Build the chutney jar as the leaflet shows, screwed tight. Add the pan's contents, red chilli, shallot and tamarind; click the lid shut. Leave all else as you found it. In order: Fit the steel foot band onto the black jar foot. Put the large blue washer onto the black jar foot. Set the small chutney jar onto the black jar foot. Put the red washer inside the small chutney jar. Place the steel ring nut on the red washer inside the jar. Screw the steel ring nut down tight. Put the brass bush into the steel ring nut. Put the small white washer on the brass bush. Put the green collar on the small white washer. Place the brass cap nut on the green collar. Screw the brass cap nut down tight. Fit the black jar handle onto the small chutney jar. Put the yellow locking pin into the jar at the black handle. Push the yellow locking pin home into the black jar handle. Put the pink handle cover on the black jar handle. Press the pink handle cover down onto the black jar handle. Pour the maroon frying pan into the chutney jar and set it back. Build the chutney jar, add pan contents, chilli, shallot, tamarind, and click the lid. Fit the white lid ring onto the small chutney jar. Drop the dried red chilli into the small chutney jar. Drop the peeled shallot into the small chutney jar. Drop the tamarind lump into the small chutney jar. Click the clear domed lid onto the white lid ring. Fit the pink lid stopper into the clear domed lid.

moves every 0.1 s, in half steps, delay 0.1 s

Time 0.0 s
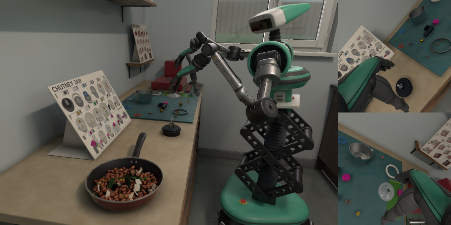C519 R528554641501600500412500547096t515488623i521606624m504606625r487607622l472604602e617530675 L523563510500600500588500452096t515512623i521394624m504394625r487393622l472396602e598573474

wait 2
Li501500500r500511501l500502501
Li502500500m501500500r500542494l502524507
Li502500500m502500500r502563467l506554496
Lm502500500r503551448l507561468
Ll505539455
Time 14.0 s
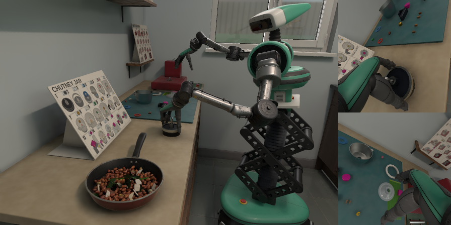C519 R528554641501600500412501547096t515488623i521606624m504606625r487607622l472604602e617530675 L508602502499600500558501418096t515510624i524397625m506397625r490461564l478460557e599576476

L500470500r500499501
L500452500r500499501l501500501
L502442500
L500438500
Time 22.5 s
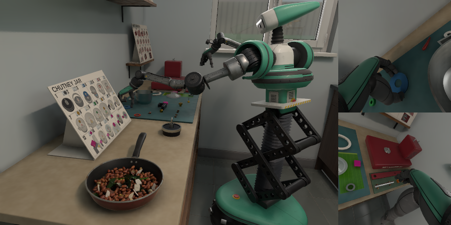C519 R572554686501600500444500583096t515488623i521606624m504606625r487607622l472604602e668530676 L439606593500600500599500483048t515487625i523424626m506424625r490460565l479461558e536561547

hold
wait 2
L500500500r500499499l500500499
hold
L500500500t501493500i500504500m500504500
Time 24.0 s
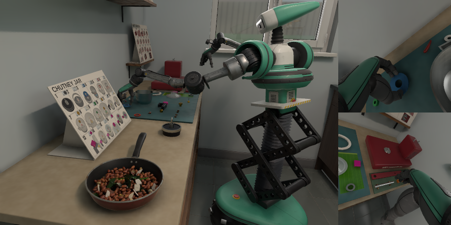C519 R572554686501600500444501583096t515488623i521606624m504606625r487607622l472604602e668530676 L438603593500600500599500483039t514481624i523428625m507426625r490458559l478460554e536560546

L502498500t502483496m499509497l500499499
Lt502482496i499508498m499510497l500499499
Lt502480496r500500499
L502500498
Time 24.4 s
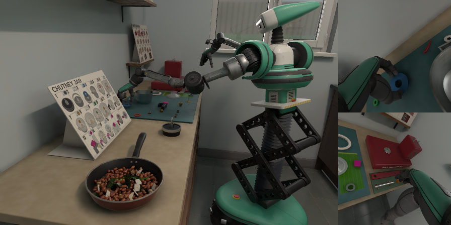C519 R572554686501600500444501583096t515488623i521606624m504606625r487607622l472604602e668530676 L439602593500600500599500483039t514481624i523428625m506426625r490457558l478458552e536560546

L509498485500502500500
L520494472500504500500t503479495i499509498m500511496r500499498l500500499
L525492466500506500500
L529492462502508500500
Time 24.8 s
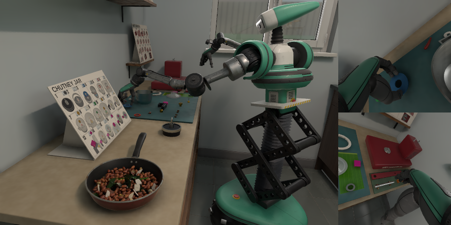C519 R572554686501600500444501583096t515488623i521606624m504606625r487607622l472604602e668530676 L441602589500600500598500481039t513481624i523429625m507426625r490457556l478458552e537561541

L539490443502510498500
L554486427500512498500e532510399
L565482416500514498500e548522402
L571482410500516498500e559528411
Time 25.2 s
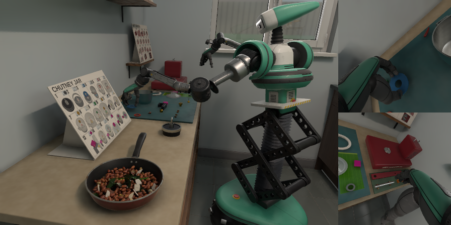C519 R572554686501600500444501583096t515488623i521606624m504606625r487607622l472604602e668530676 L451599577499600500596501473039t513481624i523429625m507426625r490457556l478458551e541563524

L571480406500516498500e566530422
L572480404500516498500
L572480402500516498500
L572480400500516496500
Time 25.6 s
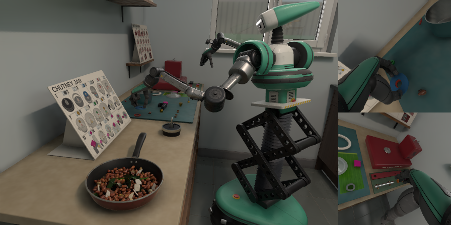C519 R572554686501600500444501583096t515488623i521606624m504606625r487607622l472604602e668530676 L466594557499600500593502462039t513481624i523429625m507426625r490457556l478458551e556570507

L572480400500516496500
L572482400500516496500
L572482402500516498500
L572482402500518498500
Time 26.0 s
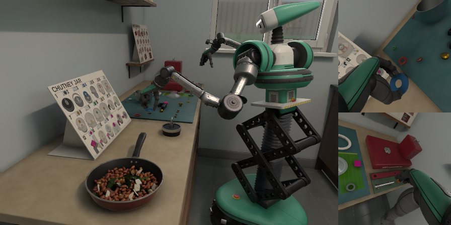C519 R572554686501600500444501583096t515488623i521606624m504606625r487607622l472604602e668530676 L481590536499600500588501452039t512481624i523429625m507426625r490457556l478458551e572576498

L574482400500518498500e568498468
L574482400500516498500e564494469
L572480400500516498500
L570484404500516496500
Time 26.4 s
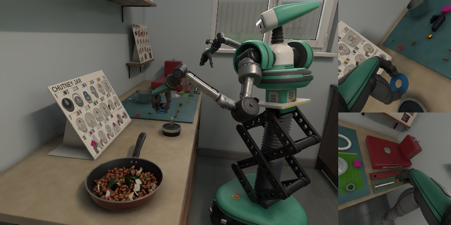C519 R572554686501600500444501583096t515488623i521606624m504606625r487607622l472604602e668530676 L497586516499600500581501441039t512481624i523429625m507426625r490457556l478458551e587577492

L554500427502512498500
L533524457
L514542481
L503546494500500498500
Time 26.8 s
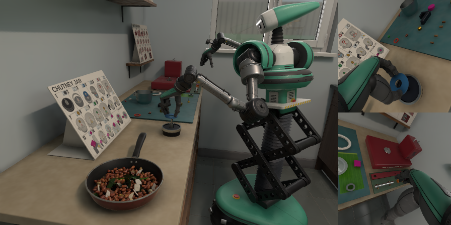C519 R572554686501600500444500583096t515488623i521606624m504606625r487607622l472604602e668531676 L507587503499600501577501436039t512481624i523429625m507426625r490457556l478458551e596578491

L500532498
hold
L502502500
hold
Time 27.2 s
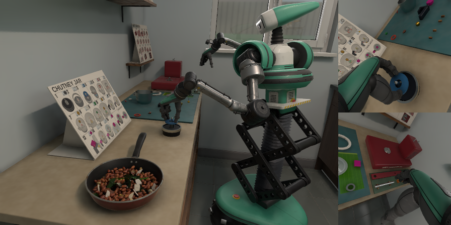C519 R572554686501600500444501583096t515488623i521606624m504606625r487607622l472604602e668531676 L507592502500600500577501436039t512481624i523429625m507426625r490457556l478458551e598580492

hold
L500502500
L500506500502500498500
L500508500
L500510500
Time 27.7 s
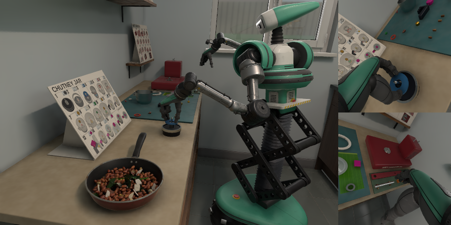C519 R572554686501600500444501583096t515488623i521606624m504606625r487607622l472604602e668531676 L507593502500600501577500436039t512481624i523429625m507426625r490457556l478458551e598580492

L500510500
L500510500
L500510500
L500510500
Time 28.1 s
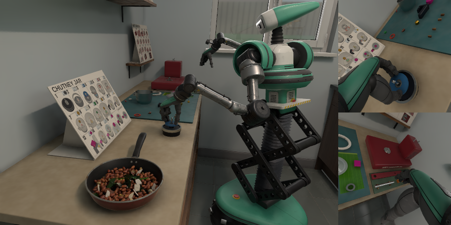C519 R572554686501600500444501583096t515488623i521606624m504606625r487607622l472604602e668531676 L507595502501600501577500436039t512481624i523429625m507426625r490457556l478458551e599580493

L500510500
L500510500
L500510500
L502508500
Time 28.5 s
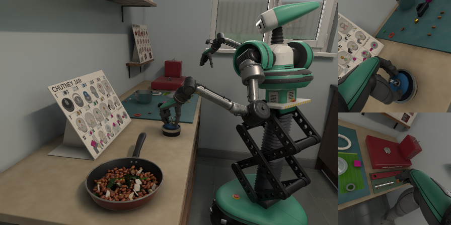C519 R572554686501600500444501583096t515488623i521606624m504606625r487607622l472604602e668531676 L507598502501600501577500436039t512481624i523429625m507426625r490457556l478458551e599581493

L502506500
L500506500
hold
L500500500
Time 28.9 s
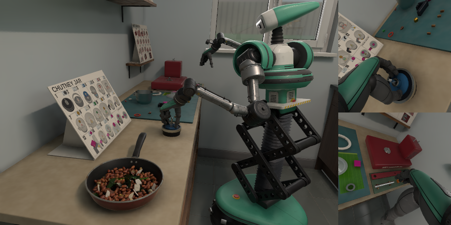C519 R572554686501600500444500583096t515488623i521606624m504606625r487607622l472604602e668531676 L507599502500600501577501436039t512481624i523429625m507426625r490457556l478458551e600581494

hold
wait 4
Lt504480496m499511497
Lt504486497i500504499m499506498r500501502l500501501
Lt503498500i500496500m499498500r500501504l501503503
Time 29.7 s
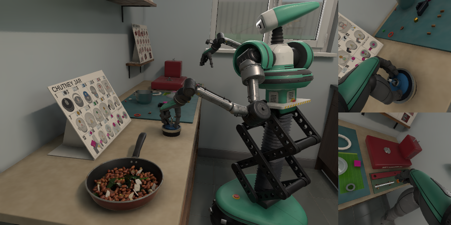C519 R572554686501600500444501583096t515488623i521606624m504606625r487607622l472604602e668531676 L507599502501600501577500436039t512481624i523429625m507426625r490457556l478458551e600581493

Lt502506500i500490500m500492500r500504507l501502507
Lt501508500i500489500m500492500r500502508
Lt501510500i500493500l500500504
Lt501508500l500500502
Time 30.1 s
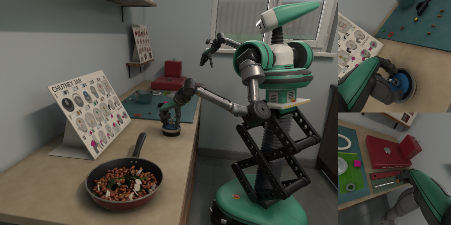C519 R572554686501600500444501583096t515488623i521606624m504606625r487607622l472604602e668531676 L507599502501600501577500436050t515484624i523420625m506420625r490460563l479461557e600581493

Lt500503500
Lt500499500r500500501
hold
Li501498501
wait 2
L500500500
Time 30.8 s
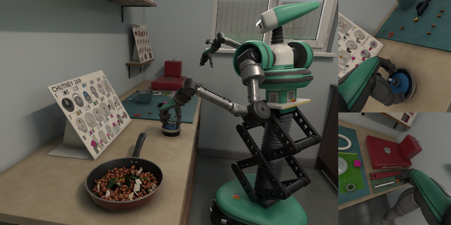C519 R572554686501600500444500583096t515488623i521606624m504606625r487607622l472604602e668531676 L507599502501600501577500436056t515489624i524418626m506418625r490460566l479461559e600581493

L500498500
L500484500
L500468500
L500456500i500500499
L500452500
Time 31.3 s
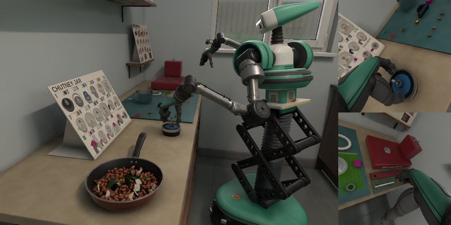C519 R572554686501600500444501583096t515488623i521606624m504606625r487607622l472604602e668531676 L507595502501600501577500436057t515489624i524417626m506418625r490460566l479461559e599581493

L500452498
L500456498i499501500
L500472500
L500490500
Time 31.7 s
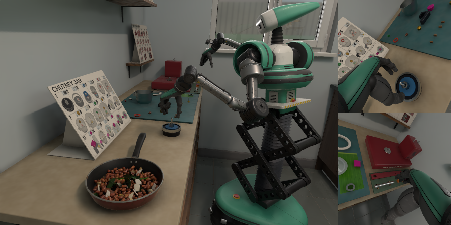C519 R572554686501600500444501583096t515488623i521606624m504606625r487607622l472604602e668531676 L507585502500600501577500436057t515489624i524418625m506418625r490460566l479461559e596578490

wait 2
Li500499500
Lt500505501i500492499m500497500r500500501
Lt499521499i500476495m500484498r499498514l501501507
Lt499535492i499463488m499470494r497477541l499495528
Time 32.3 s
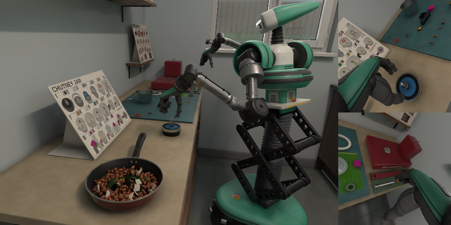C519 R572554686501600500444501583096t515488623i521606624m504606625r487607622l472604602e668531676 L507585502501600501577500436063t515492625i523413625m506416625r490460567l479461559e595577490

Lt498537485i498464485m498462487r496436545l494461545
Lt499527485i498477488m498468485r496413521l489422523
Li499488492r500433497l491425499
Lt502505495l499452479
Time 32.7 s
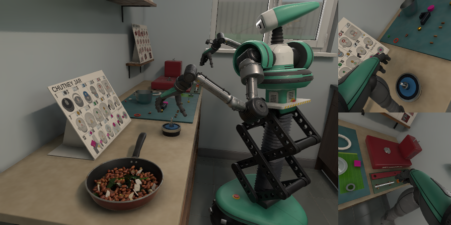C519 R572554686501600500444501583096t515488623i521606624m504606625r487607622l472604602e668531676 L507585502501600501577500436096t513533611i521374610m505374611r486387613l469405604e595577490

Lt502502496r502491495l502486488
L498500502t501497503i500503503m500503503r501501502l503499499
L493500517500504500500t500496503i500505504m500505504r500503504
L489498533500506500500t500496503i500505504m500505504r500505504
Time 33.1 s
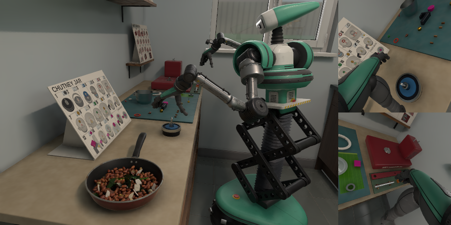C519 R572554686501600500444501583096t515488623i521606624m504606625r487607622l472604602e668531676 L507585503501600501576500436096t515534609i521372609m504372610r488372607l471379588e595577490

L487498541500508500500t500496503m500502502r500504503
L485498543500508500500t500497502m499500500r500503502
L479498562500512500500t500501500i500501501m500502501
L471498583500516500500t500499500m500501500
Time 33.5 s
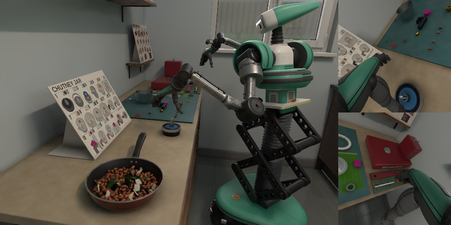C519 R572554686501600500444500583096t515488623i521606624m504606625r487607622l472604602e668531676 L503585512501600501572500431096t515530612i521376612m504375613r488376610l471380590e592577490

L464498601500520502500t500493504i500504503m500503502
L461498612500522502500t500498501i499500500m500499500
L459498614500524502500t500495503i500503502m500501501
L459498616502524502500t500503499i500499500
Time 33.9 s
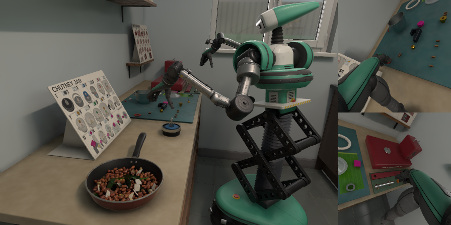C519 R572554686501600500444500583096t515488623i521606624m504606625r487607622l472604602e668531676 L496585534501600500561500421096t515527614i521378613m504376614r488377611l471380590e580575492

L459496616502522502500t500500501i500502501
L461496616500522502500t500493504i500505503m500503502
L459498616500524502500t500502499i500499500m500500501e424456526
L459498616502524502500i500498499e422446530
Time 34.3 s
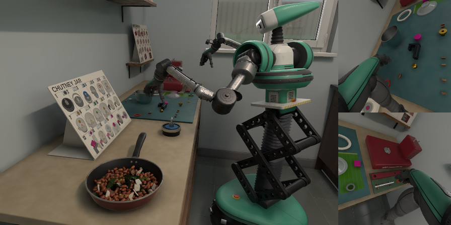C519 R572554686501600500444500583096t515488623i521606624m504606625r487607622l472604602e668531676 L487585558501600500546499411096t515524617i521381615m504378615r488377611l471380590e564570497

L459496616502522502500m500499499
L461496610502522502500
L469496585502516502500
L479498558502510502500e462440521
